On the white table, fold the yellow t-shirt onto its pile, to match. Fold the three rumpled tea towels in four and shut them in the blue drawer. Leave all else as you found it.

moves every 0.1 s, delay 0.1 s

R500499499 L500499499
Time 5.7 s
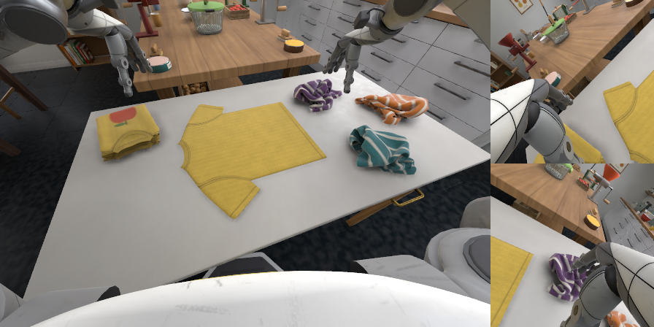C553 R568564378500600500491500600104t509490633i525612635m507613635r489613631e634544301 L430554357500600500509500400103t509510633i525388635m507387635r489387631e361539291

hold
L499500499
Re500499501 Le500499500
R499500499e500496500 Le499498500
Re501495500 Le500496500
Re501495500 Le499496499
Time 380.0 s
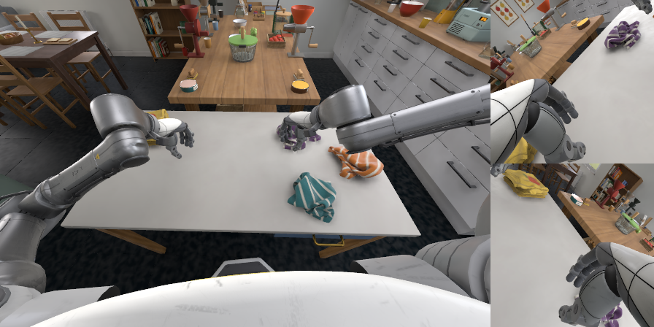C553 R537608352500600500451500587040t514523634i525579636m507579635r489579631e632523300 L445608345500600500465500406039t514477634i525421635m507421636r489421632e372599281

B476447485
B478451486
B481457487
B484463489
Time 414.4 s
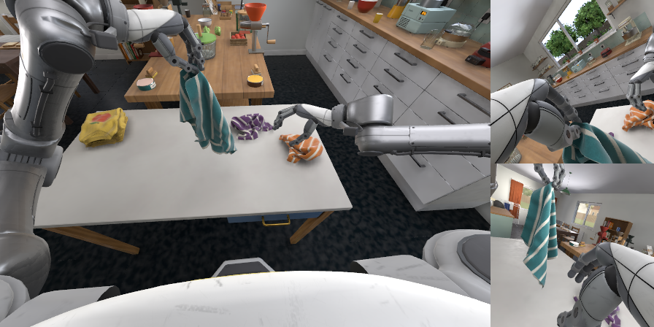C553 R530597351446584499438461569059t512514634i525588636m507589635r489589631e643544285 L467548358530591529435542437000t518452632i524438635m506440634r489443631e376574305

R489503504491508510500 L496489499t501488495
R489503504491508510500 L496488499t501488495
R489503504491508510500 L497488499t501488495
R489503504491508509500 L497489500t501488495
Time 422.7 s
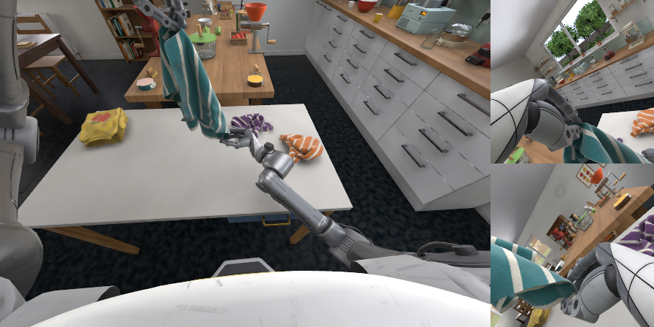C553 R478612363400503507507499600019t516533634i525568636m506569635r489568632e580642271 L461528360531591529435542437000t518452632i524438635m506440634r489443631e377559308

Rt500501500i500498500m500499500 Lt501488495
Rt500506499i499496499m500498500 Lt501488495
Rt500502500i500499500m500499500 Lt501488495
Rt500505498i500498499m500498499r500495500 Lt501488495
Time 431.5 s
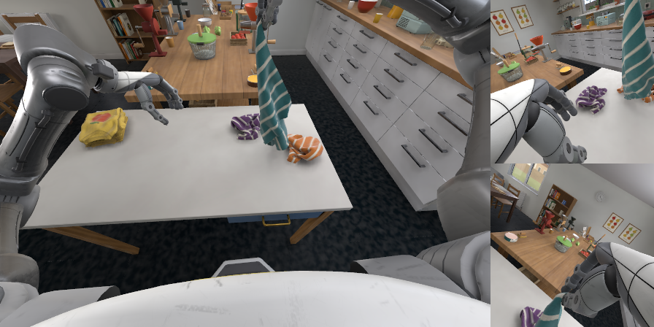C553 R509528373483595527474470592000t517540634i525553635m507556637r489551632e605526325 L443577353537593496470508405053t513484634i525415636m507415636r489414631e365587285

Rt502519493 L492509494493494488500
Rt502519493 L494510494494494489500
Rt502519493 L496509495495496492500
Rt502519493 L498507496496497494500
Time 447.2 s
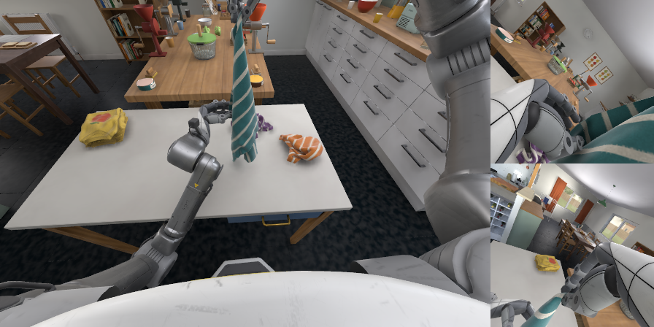C553 R494526368468595504413469538000t517540634i525553635m507556637r489551632e600534329 L485588373583507556556500417020t516468634i525432635m506432635r489432631e430644264

Rt502519493 Lt500499500i500501500m500501500r499500500
Rt502519493 Lt500498500i500502500r500501500
Rt502519493 Lt500494499i500504499m500502500r500503500
Rt502519493 Lt500502501i500499500m500500501r500501500
Rt502519493 Lt500500501i500501500m500502500
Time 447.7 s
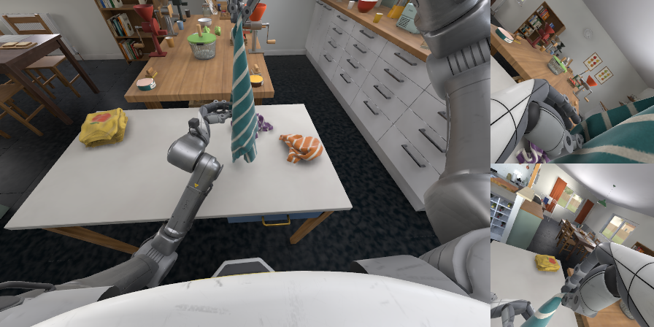C553 R494526368468595504413469538000t517540634i525553635m507556637r489551632e600534329 L485588373583507556556500417012t516463633i525435634m506433635r489436631e430644264

Rt502519493 Lt500500501i500502501m500504500r500501500
Rt502519493 Lt500496499i500502500m500502499r500504500
Rt502519493 Lt500499500i500499500r500502500
Rt502519493 Lt500498500i500502500m500503500r500502500
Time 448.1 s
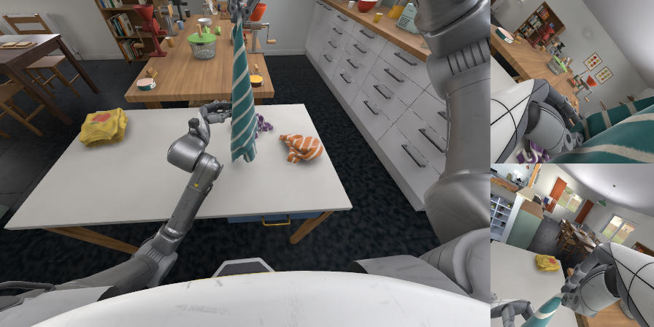C553 R494526368468595504413469538000t517540634i525553635m507556637r489551632e600534329 L485588373583507556556500417010t516462634i525436635m506436635r488438631e430644264

Rt502519493 Lt500498501i500504501r500504500
Rt502519493 Lt501496500i500504500m500504500r500505500
Rt502519493 Lt501496500i500506500m500505500r500505500
Rt502519493 Lt501495500i500506499m500505500r500505500
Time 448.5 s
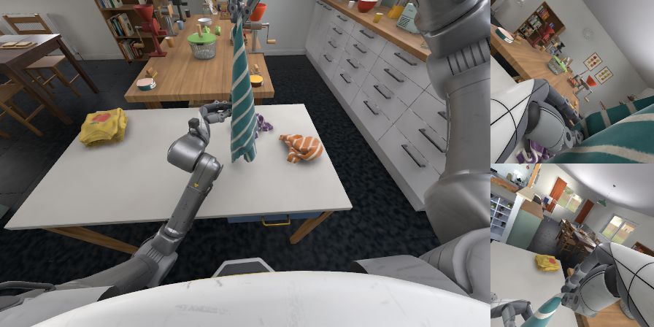C553 R494526368468595504413469538000t517540634i525553635m507556637r489551632e600534329 L485588373583507556556500417005t517460634i525439636m506439635r488441631e430644264

Rt502519493 Li500506500m500505500r500505500
Rt502519493 Lt501496500i500506499m500505500r500505500
Rt502519493 Lt501494500i500506499m500505500
Rt502519493 Lm500505500
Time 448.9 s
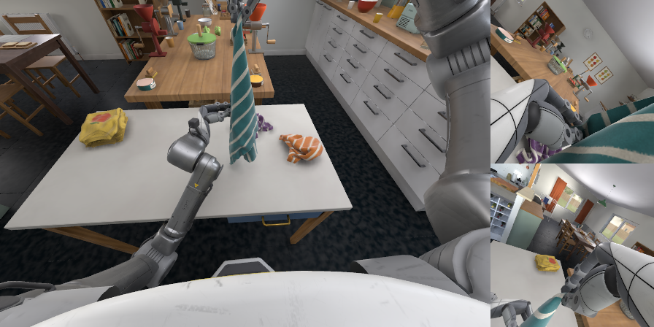C553 R494526368468595504413469538000t517540634i525553635m507556637r489551632e600534329 L485588373583507556556500417000t517458635i526444636m507445636r488448632e430644264

Rt502519493 Lt501490497i498506498m500503498
Rt502519493 Lt502482494i497510496m499507496
Rt502519493 Lt503476491i496513494m499509495
Rt502519493 Lt503477491
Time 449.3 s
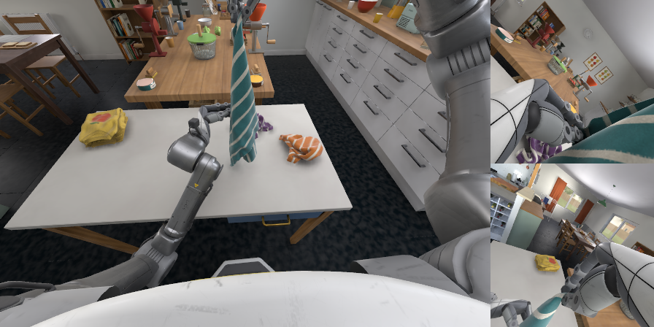C553 R494526368468595504413469538000t517540634i525553635m507556637r489551632e600534329 L485588373583507556556500417000t517458636i526445636m507445636r488449631e430644264

Rt502519493 Lt503477492
Rt502519493 Lt503478492
Rt502519493 Lt503478492
Rt502519493 Lt503478492
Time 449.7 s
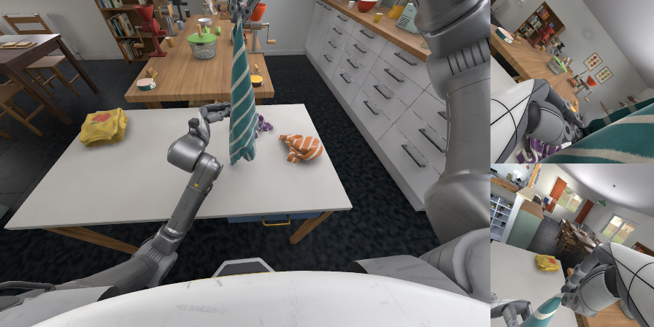C553 R494526368468595504413469538000t517540634i525553635m507556637r489551632e600534329 L485588373583507556556500417000t517456636i526444636m506446636r488449631e430644264

Rt502519493 Lt503478492
Rt502519493 Lt503478492
Rt502519493 Lt503478492
Rt502519493 Lt503478492
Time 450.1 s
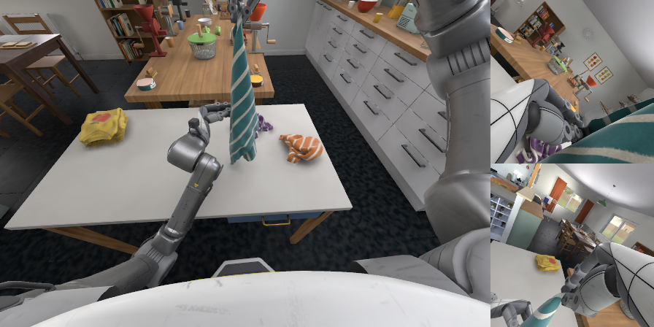C553 R494526368468595504413469538000t517540634i525553635m507556637r489551632e600534329 L485588373583507556556500417000t517456636i526444636m506446636r488449631e430644264

Rt502519493 Lt503478492
Rt502519493 Lt503478492
Rt502519493 Lt503478492
Rt502519493 Lt503478492
Rt502519493 Lt503478492
Rt502519493 L497498498500501501500t503478492
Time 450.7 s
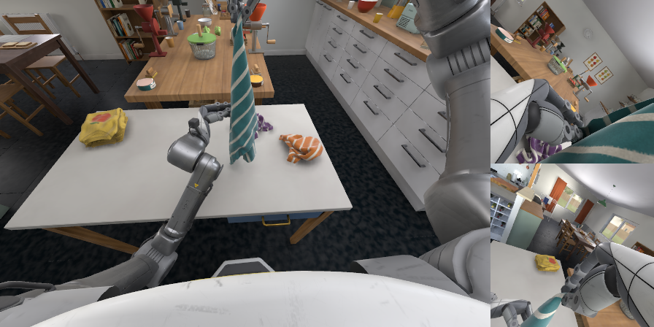C553 R494526368468595504413469538000t517540634i525553635m507556637r489551632e600534329 L485588373583507556556500417000t517456636i526444636m506446636r488449631e430644264

R499499499501502500500t502519493 L491495498499503503500t503478491e472493511
R498499498501504500500t502519493 L482491498498505504500t503478491e455487517
R498499498500505500500t502519493 L474488498497506506500t503478492e444480520
R498498498500505500500t502519493 L470485497496508508500t503478492e438472520
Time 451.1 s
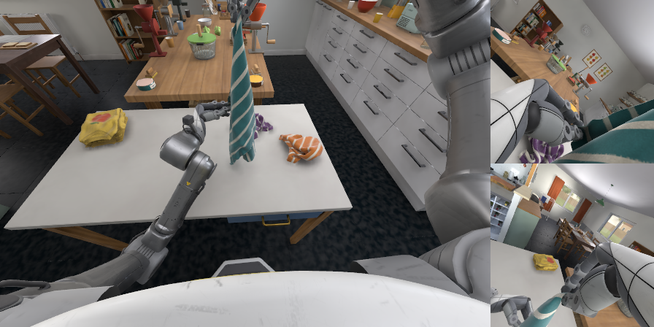C553 R494526368468595506415469541000t517540634i525553635m507556637r489551632e601533328 L480586372585511552552500415000t517456635i526444636m506446636r488449631e414639269

R498499498500506500500t502519493 L470483497496509509500t503478492e437466519
R499499498500506500500t502519493 L472483497496509509500t503478492e440462516
R499499498500506500500t502519493 L474483497496507510500t503478492
R499499498500506500500t502519493 L476483497497506512500t503478492
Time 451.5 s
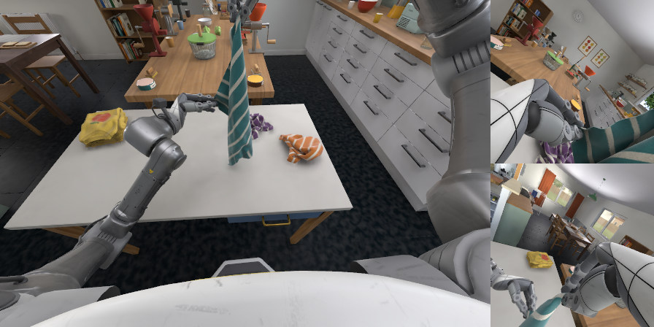C553 R494525368469595508418469549000t517540634i525553635m507556637r489551632e602532328 L468580371588525540541501409000t517456636i526444636m506446636r488449631e390624276

R499499498500507500500t502519493 L477482496498506513500t503478492
R499499499499507500500t502519493 L478482496499506513500t503478492
R499500499499506499500t502519493 L480482496499506512500t503478492
R499500498500506499500t502519493 L481482496499506512500t503478492
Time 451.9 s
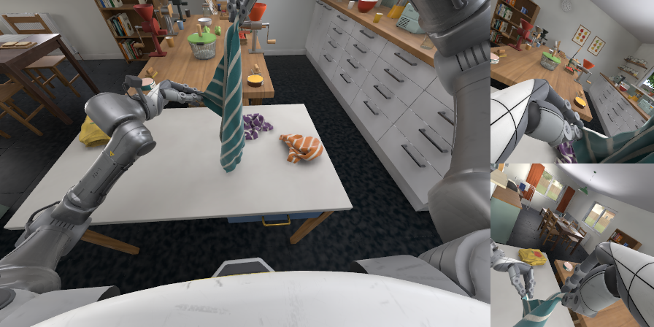C553 R493526368470595511424469557000t517540634i525553635m507556637r489551632e601531328 L458574370585542532533505406000t517456636i526444636m506446636r488449631e373606279

R500500498500507500500t502519493 L481481496499506513500t503478492
R500500498499507500500t502519493 L482480496499506513500t503478492
R499500499499507500500t502519493 L483479496499505513500t503478492
R499499499500507500500t502519493 L483478496500505513500t503478492
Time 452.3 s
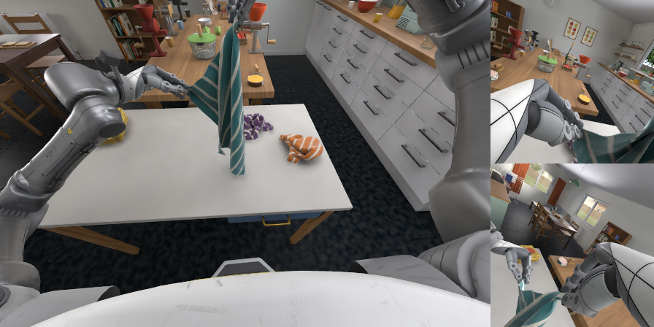C553 R493526368472595513430470565000t517540634i525553635m507556636r489551632e601529328 L450566368578557524523509403000t517456636i526444636m506446636r488449631e361587279

R499499498499508501500t502519493 L483477496501505513500t503478492
R499500498499509501500t502519493 L483475496502505513500t503478492
R498500499499509500500t502519493 L483474495502504513500t503478492
R498499499499509500500t502519493 L484474495502504513500t503478492
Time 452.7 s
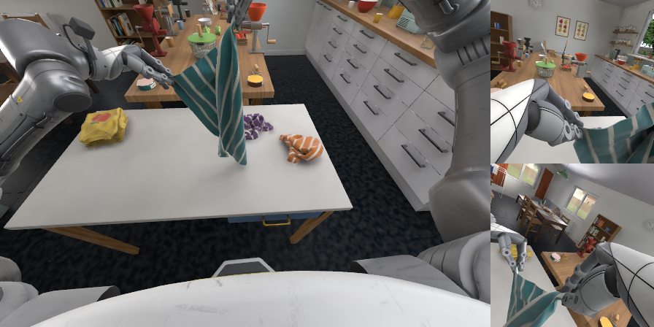C553 R492526368472595515438471573000t517540634i525553635m507556636r489551632e599528329 L442557367568571520514514402000t517456636i526444636m506446636r488449631e355571279

R498499499499509500500t502519493 L485474496502504513500t503478492
R498500499500509501500t502519493 L486473497503504513500t503478492
R498500499500509501500t502519493 L488473496503505513500t503478492
R498500498499509500500t502519493 L490473496502504513500t503478492
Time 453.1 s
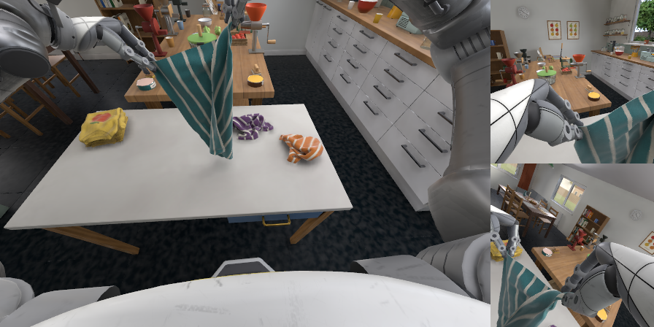C553 R491526368474595517449471581000t517540634i525553635m507556636r489551632e597526330 L435547366554582519505520402000t517456636i526444636m506446636r488449631e353557278

R498500498499510500500t502518493 L491474496502503513500t503478492
R498499499499510501500t502518494 L492475496503502513500t503478492
R498499499499510501500t502518494 L494475497503501513500t503478492
R498500499499510501500t502517494 L496475497503501513500t503478492
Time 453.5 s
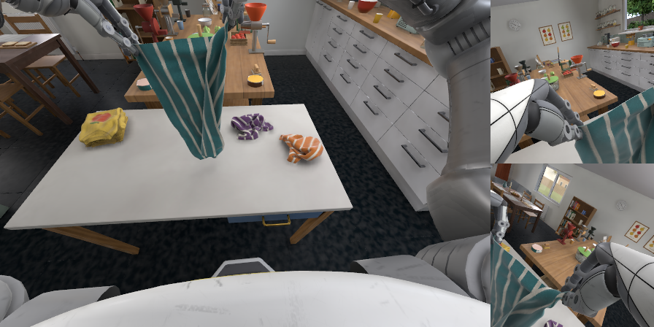C553 R490527368475595519460472587000t517541634i525553635m507554636r489551632e594524330 L430538365540589520497523403000t517456636i526444636m506446636r488449631e354549280

R498500499499509501500t502517494 L497478497503501512500t503478492
R499499499499508501500t502517494 L498481497503501511500t503478492
R499499499500506501500t502517494 L499485497502501508500t503478492
R500499498500504500500t502517494 L500489498501501505500t503479492
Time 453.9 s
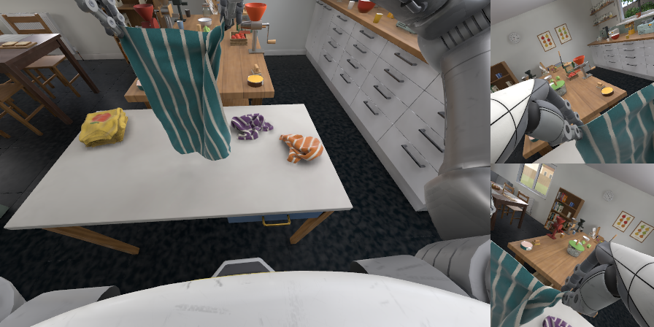C553 R488527368477595521474473593000t517542634i525554635m507554636r489551632e589522332 L427528364523595523491526404000t517456636i526444636m506446636r488449631e356539283

Rt502517494 Lt503479492
R501499499500501500500t502517494 L501498499501500501500t503478492
Rt502517494 Lt503478492
Rt502517494 Lt503479492
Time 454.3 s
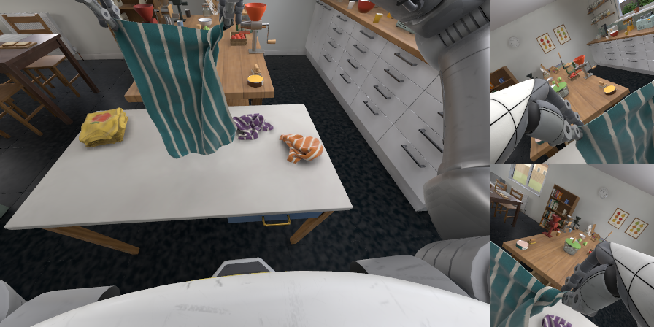C553 R488527368477595521477473594000t517542634i525554635m507554636r489551632e588522332 L427527364520595524490527404000t517456636i526444636m506446636r488449631e357538283

Rt502517494 Lt503478492
Rt502517494 Lt503478492
R502499498t502517494 L502499498t503478492
Rt502517494 Lt503478492
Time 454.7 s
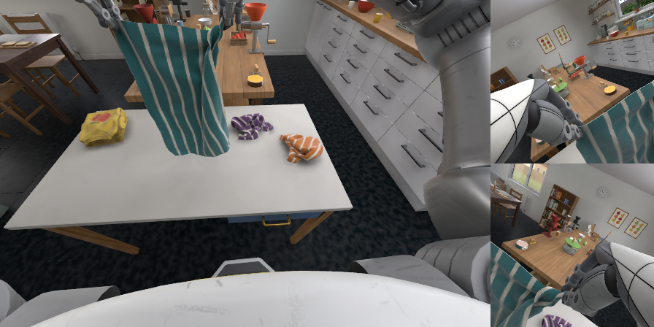C553 R488527368477595521477473593000t517542634i525554635m507554636r489551632e588521332 L427527364520595524490527404000t517456636i526444636m506446636r488449631e357538283

Rt502517494 Lt503478492
Rt502517494 L502498499t503478492
Rt502517494 Lt503478492
Rt502517494 Lt503478492
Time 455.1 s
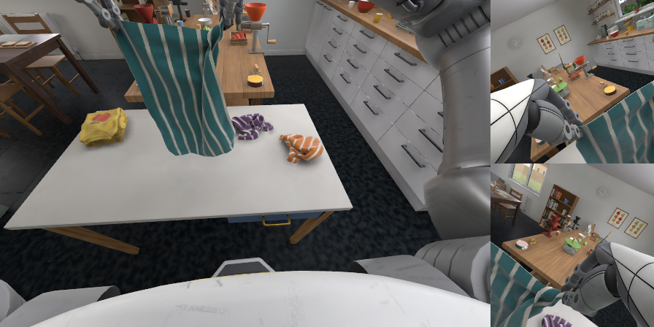C553 R488527368477595521477473593000t517542634i525554635m507554636r489551632e588521332 L427527364520595524490527404000t517456636i526444636m506446636r488449631e357538284

Rt502517494 Lt503478492
Rt502517494 Lt503478492
Rt502517494m499494497 Lt503478492
Rt502517494 Lt503478492
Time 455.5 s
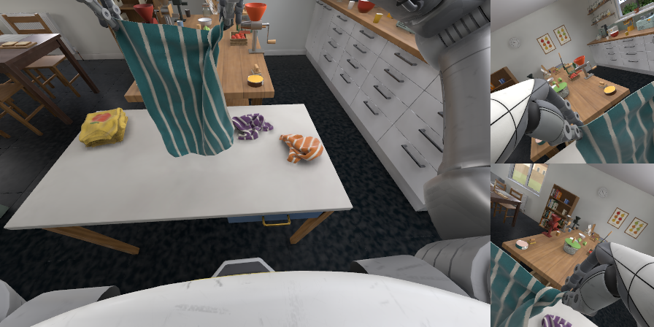C553 R488527368477595521477473593000t517542634i525554635m507554636r489551632e588521332 L427527364520595524490527404000t517456636i526444636m506446636r488449631e357538284

Rt502517494 Lt503478492
Rt502517494i497489496 Lt503478492
Rt502517494 Lt503478492
Rt502517494 Lt503478492
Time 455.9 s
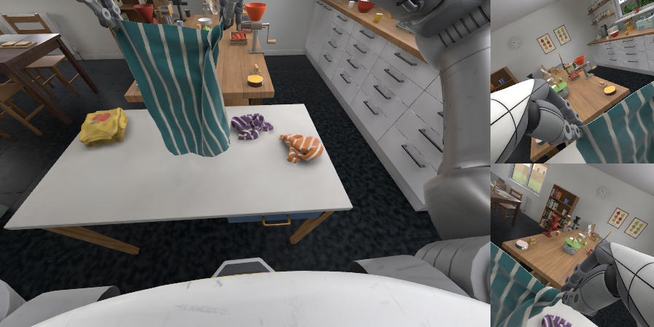C553 R488527368477595521477473593000t517542634i525554636m506553636r489551632e588521332 L427527364520595524490527404000t517456636i526444636m506446636r488449631e357538284

Rt502518493 Lt503478492
Rt502518493 Lt503478492
Rt502518493 Lt503478492
Rt502518493 Lt503478492
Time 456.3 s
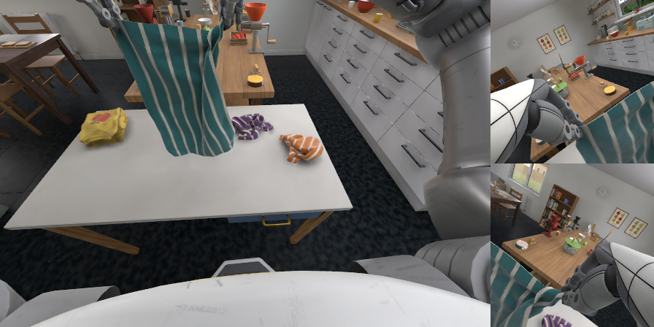C553 R488527368477595521477473593000t517542634i525553635m506553635r489551632e588521332 L427527364520595524490527404000t517456636i526444636m506446636r488449631e357538284

Rt502518493 Lt503478492
Rt502518493 Lt503478492
Rt502518493 Lt503479492
R503502499499500502500t502518493 L503499499t503479492
